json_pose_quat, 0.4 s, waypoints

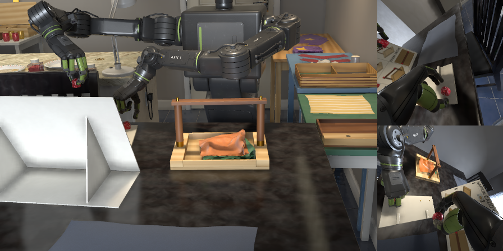R 449 -381 1126, 0 0 -100, 37 93 1, 16, tips 15 30 124, 24 59 125, 5 63 125, -10 43 56, -22 42 51. L 307 -290 959, 1 0 -100, -59 81 0, 42, tips 15 -19 124, 24 -75 125, 7 -76 125, -10 -40 66, -21 -40 59. Base. Camera 1694 336 1482, -90 -26 -35, -27 96 -4
{"right": {"position": [0.449, -0.381, 1.126], "rotation": [0.002, 0.188, 0.982, 0.003], "gripper": 0.016, "thumb": [0.015, 0.030, 0.124], "index": [0.024, 0.059, 0.125], "middle": [0.005, 0.063, 0.125], "ring": [-0.010, 0.043, 0.056], "little": [-0.022, 0.042, 0.051]}, "left": {"position": [0.307, -0.290, 0.959], "rotation": [0.004, -0.308, 0.951, 0.000], "gripper": 0.042, "thumb": [0.015, -0.019, 0.124], "index": [0.024, -0.075, 0.125], "middle": [0.007, -0.076, 0.125], "ring": [-0.010, -0.040, 0.066], "little": [-0.021, -0.040, 0.059]}, "base": [0.000, 0.000, 0.000]}

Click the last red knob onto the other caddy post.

{"right": {"gripper": 0.001, "thumb": [0.016, 0.048, 0.118], "index": [0.023, 0.052, 0.123], "middle": [0.005, 0.052, 0.120], "ring": [-0.010, 0.044, 0.055], "little": [-0.021, 0.041, 0.051]}, "left": {"position": [0.308, -0.290, 0.938], "rotation": [0.005, -0.308, 0.951, -0.001], "thumb": [0.015, -0.018, 0.124], "ring": [-0.010, -0.040, 0.065]}}
